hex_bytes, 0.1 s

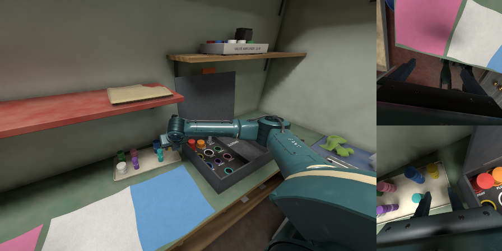R -78 415 518, -18 82 54, 94 -1 33, 41. L -390 289 15, 0 100 0, 84 0 55, 110. Base. Head -33 30. Camera 499, 0 50 87, 100 0 0

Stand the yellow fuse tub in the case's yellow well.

8577EE887800800800A07800800800800800800000800800800800800
